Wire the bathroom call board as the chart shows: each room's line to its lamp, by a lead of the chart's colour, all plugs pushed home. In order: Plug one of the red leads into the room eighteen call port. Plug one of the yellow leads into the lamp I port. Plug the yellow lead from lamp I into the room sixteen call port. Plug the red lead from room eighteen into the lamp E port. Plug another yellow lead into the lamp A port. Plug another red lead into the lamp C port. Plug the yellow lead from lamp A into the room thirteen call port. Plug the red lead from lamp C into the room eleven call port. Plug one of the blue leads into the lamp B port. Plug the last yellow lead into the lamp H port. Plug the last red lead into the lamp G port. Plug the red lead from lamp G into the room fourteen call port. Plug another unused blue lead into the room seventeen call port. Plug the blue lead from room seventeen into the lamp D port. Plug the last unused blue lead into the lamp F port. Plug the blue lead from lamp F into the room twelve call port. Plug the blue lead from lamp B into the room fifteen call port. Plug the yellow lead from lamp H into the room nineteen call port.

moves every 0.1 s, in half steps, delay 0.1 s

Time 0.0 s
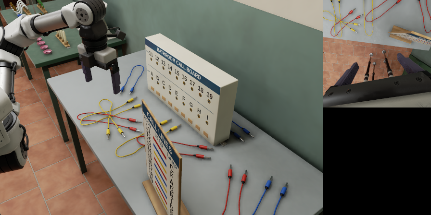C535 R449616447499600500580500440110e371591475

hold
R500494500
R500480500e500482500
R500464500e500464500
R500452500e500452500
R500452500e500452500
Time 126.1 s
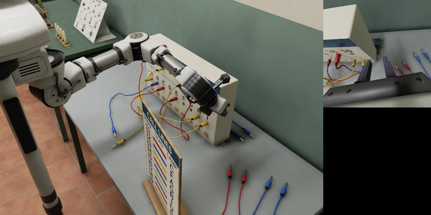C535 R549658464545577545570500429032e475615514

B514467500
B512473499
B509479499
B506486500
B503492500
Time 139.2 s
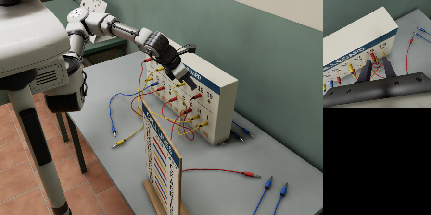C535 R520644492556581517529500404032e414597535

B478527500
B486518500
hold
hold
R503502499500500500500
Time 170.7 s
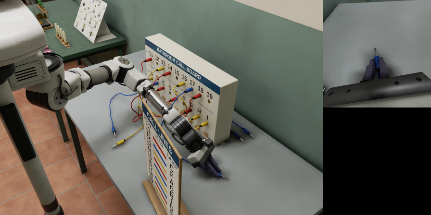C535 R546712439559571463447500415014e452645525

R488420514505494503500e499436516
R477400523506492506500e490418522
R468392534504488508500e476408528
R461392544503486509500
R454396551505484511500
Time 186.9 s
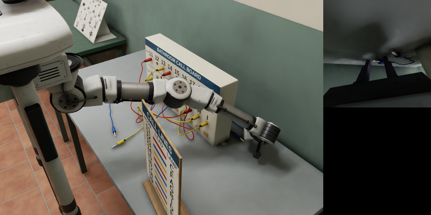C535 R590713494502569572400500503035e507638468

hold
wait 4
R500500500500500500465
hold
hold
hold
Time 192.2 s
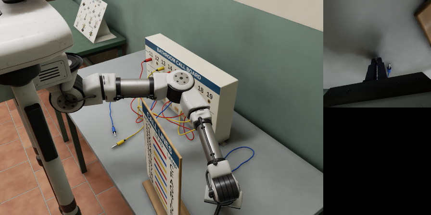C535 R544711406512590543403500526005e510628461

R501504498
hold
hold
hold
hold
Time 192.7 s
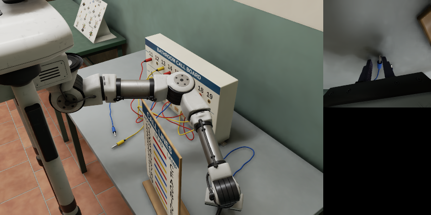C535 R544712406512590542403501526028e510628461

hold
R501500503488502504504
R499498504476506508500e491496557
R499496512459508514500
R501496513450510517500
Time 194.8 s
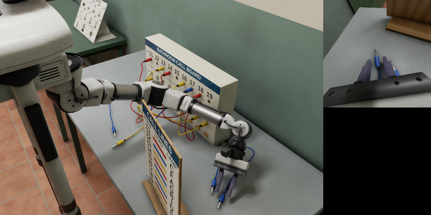C535 R545708413468571438411500546032e488658498

R499504494
R497510491
R497518491e502500497
R499522497
R500520500
R500516500
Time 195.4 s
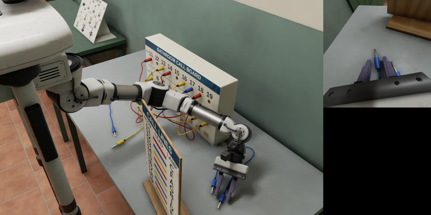C535 R545711412468571438411500546032e489658497

R500510500
R500506500
hold
R500504500503500499468
hold
hold
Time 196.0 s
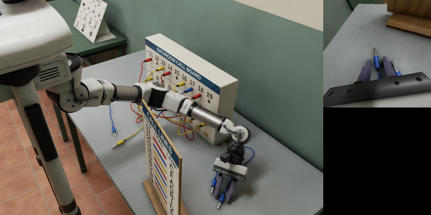C535 R545713412468571438411500546032e488659496

R500504500500500500500
hold
hold
hold
hold
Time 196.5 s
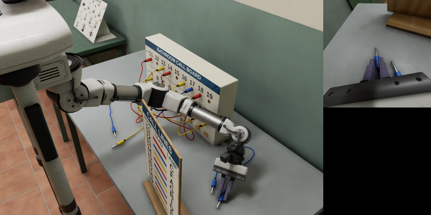C535 R545713412468572438411500546014e488659496

R498480499
R498452499503498499500
R499416497504496498500e504460522
R501396498504492498500e505450525
R504382501503488499500e503444528
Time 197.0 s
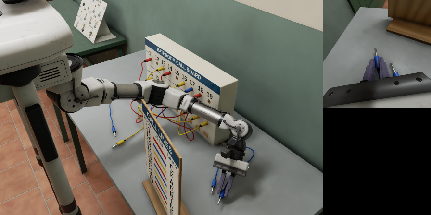C535 R544701411470573439410500544014e489652500

R505378503503484499500e500442529
R507378507503480499500e497442529
R511378512503476499500e494438530
R515380520501472498500e492438530
R518380527501470498500e485436533
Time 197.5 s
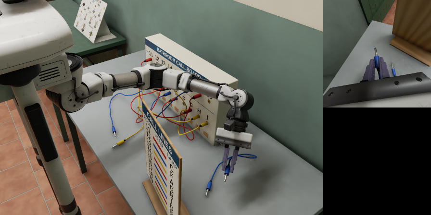C535 R546674413480575437405500531014e489640506

R523384534500466500500e480438533
R526388544500462500500e480438530
R533396556500460500500e474442531
R539404564500458500500e469444532
R544416575497456501500e463450533
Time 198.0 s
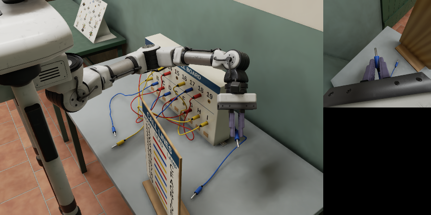C535 R553643424502576435400500497014e482622516

R545428581497454501500e463454530
R541446578496460499500e465468527
R538458569497466498500
R531474554498474499500
R521484541500482500500
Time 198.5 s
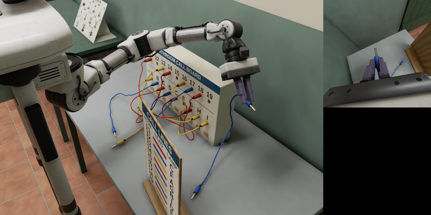C535 R564628443525574437407500463014e475614522

R510494521500490500500
hold
hold
R500500500
B499500500
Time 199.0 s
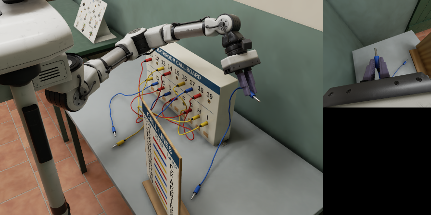C535 R565626447529574439410500457014e474613522

B492502500
R500500500 B478506500
B462511500
B449514500
B443516500
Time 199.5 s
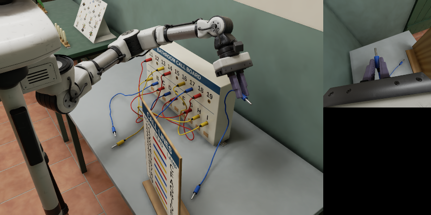C535 R553626443529574439410500457014e461613518

B442516500
B448514500
B459511500
B475507500
B490503500
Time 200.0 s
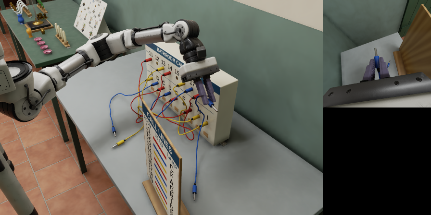C535 R529626435529574439410500457014e438613510

hold
hold
hold
hold
hold
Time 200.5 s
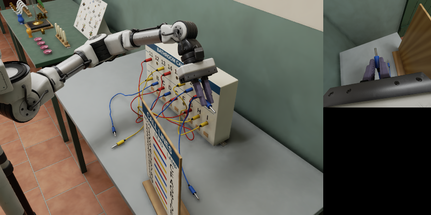C535 R530626435529574439410500457014e438613510

hold
hold
hold
hold
hold
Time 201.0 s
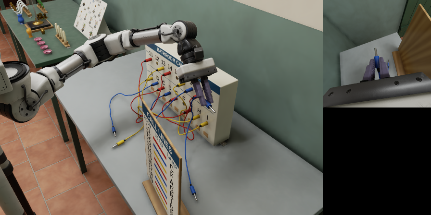C535 R529626435529574439410500457014e438613510

hold
hold
hold
R490500522500488500500
R477502549500474500500
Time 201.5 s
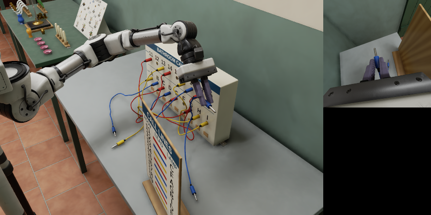C535 R529626436530574440411500455014e436613511

R463502581500456500500e408486554
R454504597500446500500e387480557
R449508605500438500500e376476552
R446514606500436500500e374472541
R446516606500434500500e377464528
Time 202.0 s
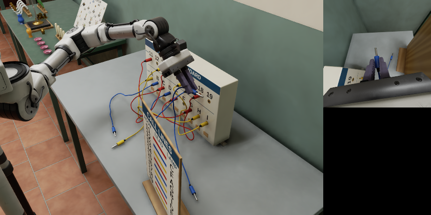C535 R519628457552573457436500423014e415610522

R446520601502434501500e388462516
R445524596502434501500e399462507
R447530592500434500500e409462499
R448534588500434500500
R449542584499432502500
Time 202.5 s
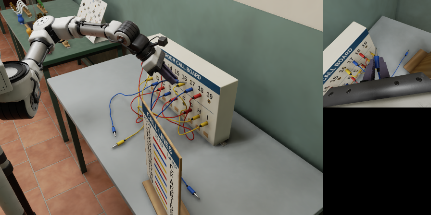C535 R504635484568573496494500400014e384600526

R448552581500432500500
R451564580500434500500e469490496
R457582575500440500500
R470598566500450500500
R491614552500466500500e523554513
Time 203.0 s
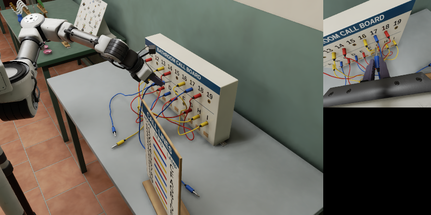C535 R493653502561573530545500411014e377601526

R514622541500480500500e537564513
R535620533e548570511
R548612532500496500500e549574509
R551598532e548568504
R547582527e543556500
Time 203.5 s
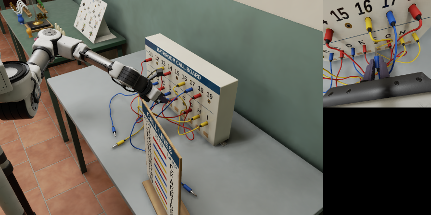C535 R499679511557574536554500416014e385615528

R538562523
R528542516
R514522507
R506506502
hold
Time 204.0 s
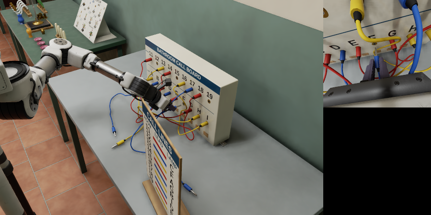C535 R507691515557574536554500416014e393625528

hold
hold
hold
R503500499
hold
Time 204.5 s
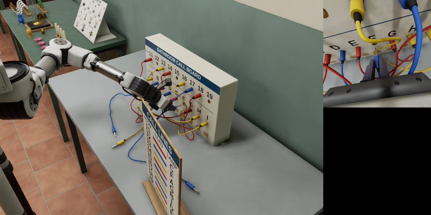C535 R507691515557574536554500416013e393625528

hold
hold
R507498504499500502500
R513498509499498504500
R518500512
R518502512
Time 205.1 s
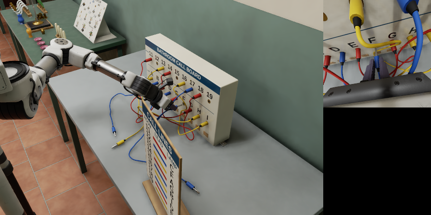C535 R509691516556575536554500416013e395624528

R519500511
R521500512e513494499
R519500511
R518500510
R519500511
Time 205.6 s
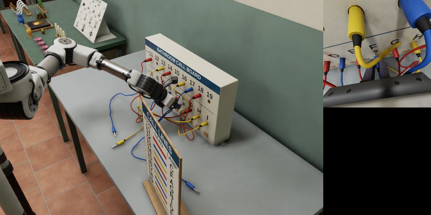C535 R513691519555575537554501416014e399624527

R518500510
R520500513
R523500516
R525500517
R522500515
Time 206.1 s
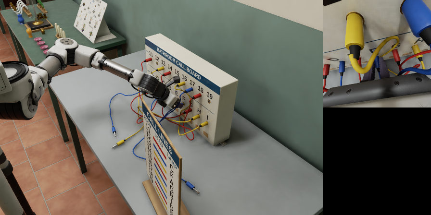C535 R515691520555574537554501416014e400624527

R518498512
hold
R512498508
R507498504
hold
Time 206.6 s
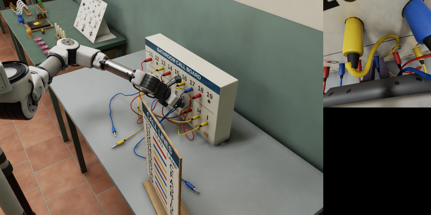C535 R516691521556574538555502416014e401625527

R507498504
hold
hold
R500502500500500500500
hold
hold
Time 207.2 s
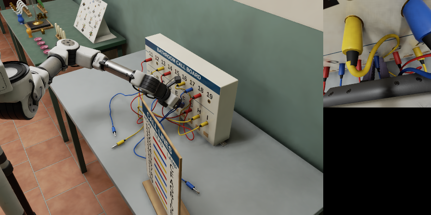C535 R516691521557573539555502416014e400626527

hold
R500500500500500500500
hold
hold
hold
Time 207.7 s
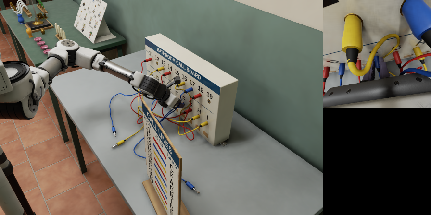C535 R516691521557572539554502416014e400626527

hold
R500500500499500502518
hold
hold
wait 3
R493494496493500503500
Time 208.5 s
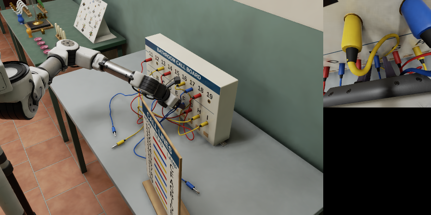C535 R516691521557572539554502416032e400626527

R479484488489500502500
R460464478
R440444467494502501500e447458508
R430426460e442442504
R432412461498504503500e442434500
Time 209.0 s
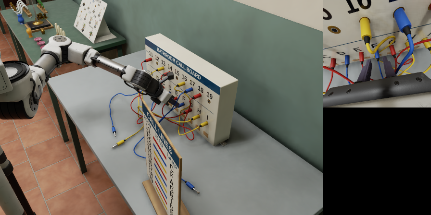C535 R505680515557575535554498416032e390618528

R439404461498506503500e443432495
R451394462498510503500e452426489
R468394454498518503500e460430488
R491398441497530505500e481436485
R520416427496542507500
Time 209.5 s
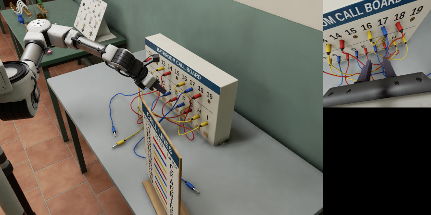C535 R495655504559577526542498409032e379601526

R545442412497554508500
R561468402498560506500e563498499
R569492397498562506500e579512500
R568508396498560506500e588522499
R563522395499558504500e593532495
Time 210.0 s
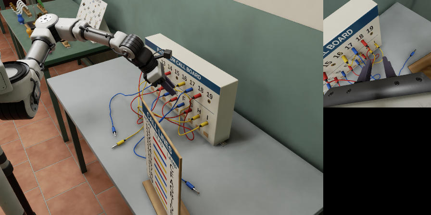C535 R509648480559580495494498400032e395601525

R559530395499556504500e596538490
R553540396501552503500e595540484
R548548397501548503500e591540479
R539556399501542503500e588536473
R531562400501538503500
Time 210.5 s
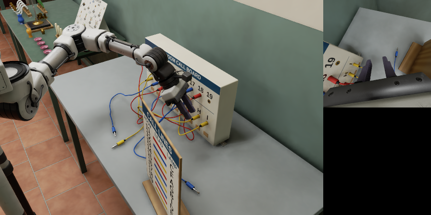C535 R521657456550582473455498411032e414608522

R523572405502532501500
R516580412502528501500
R510586417502522501500e556542470
R502584429502514501500e547536474
R497576443502508501500
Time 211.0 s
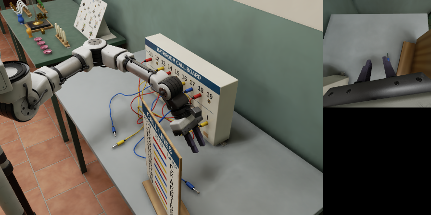C535 R526678432540583462434498425032e435621513

R495564458500504500500
R495550472
R495532482e507512493
R496514492
hold
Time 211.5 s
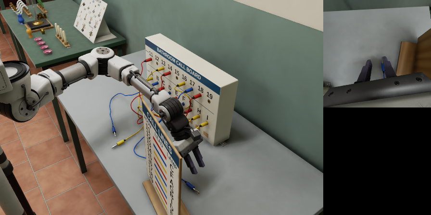C535 R525689425539583461432498426032e438626510

R500500500500502500500
hold
R500500500
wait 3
R499500502
hold
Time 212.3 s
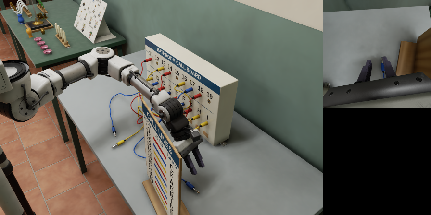C535 R525689425539583461432498427032e438627510

hold
hold
R493522500501504498500
R486546503504508498500
R478566504503512499500e489530505
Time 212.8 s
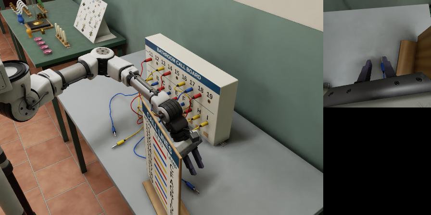C535 R523694425539584461430499429032e437629510

R478570504503512499500e489530505
R481564504502510501500e491530503
R486546503502508501500e494522501
R492524502500506500500
hold
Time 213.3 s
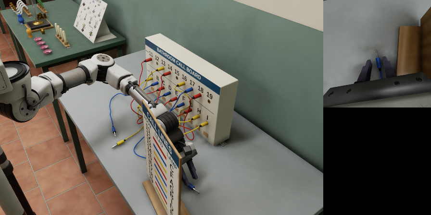C535 R519707426535584459424500435032e436635511

hold
hold
R499508502497498498500
R498518503495498497500
R498524503
R500524500498500499500
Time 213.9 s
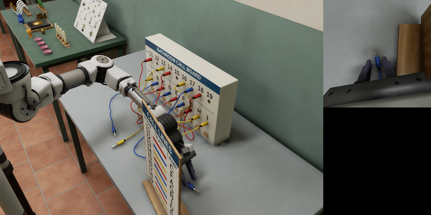C535 R518709426537582457425500434032e434638512

R500520500
R500516500
R500510500
hold
hold
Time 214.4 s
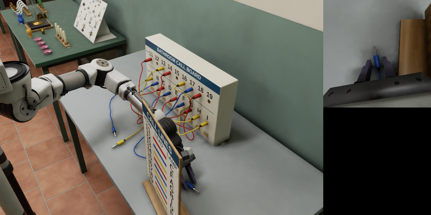C535 R518713426537582457424500435032e434640511

R500506500500500500469
hold
hold
hold
hold
hold
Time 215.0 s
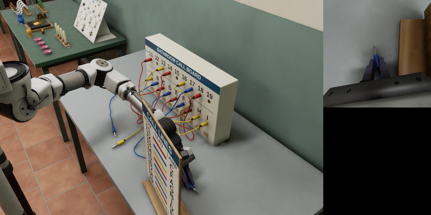C535 R518713426537582456424500435014e433640511

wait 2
R502478501e503480502
R502446504500498500500e500466507
R504410508e497446512
R504392515500496500500e494438513
R509380526502494501500e488430514
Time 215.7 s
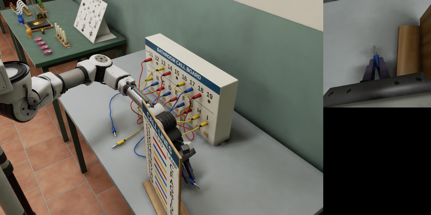C535 R519701427538582457425500434014e433631514

R508378534502492501500e483432515
R509378544503490502500e478432514
R506382552502486504500e475432512
R504386563502484504500e467434514
R498394571501480503500e459438514
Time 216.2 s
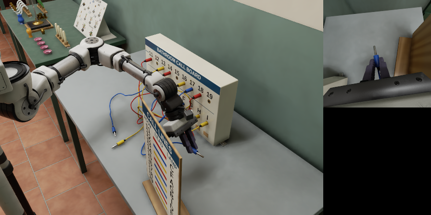C535 R521670438540584463432500427014e427614517

R491400578502474501500
R482408587502470501500
R471420594502466501500e427450519
R462430602501462503500e420450516
R453442606501458503500e409450514
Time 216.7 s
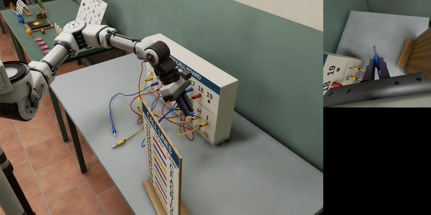C535 R517649457546584473449500414014e414603521

R446454609502456501500e406462511
R441466610500456500500e401470508
R438476610500456500500e401476503
R435484611500456500500e402480499
R431490610502456501500e407484495
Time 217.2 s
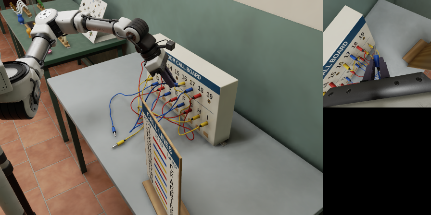C535 R502637487553585494488500401014e385593523

R430498612502458501500e409490492
R431504610499458502500e416494489
R432510611500460500500e422498486
R434514612500462500500e430502486
R435522611500464500500e437506486
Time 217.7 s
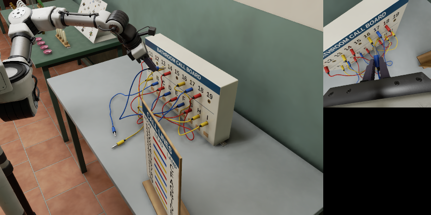C535 R485637515551585513524500403014e364592521

R440530611500466500500e447512489
R447540611502470501500e458520494
R457552611502474501500e474526499
R475564606500478500500e493532507
R495572598500484500500
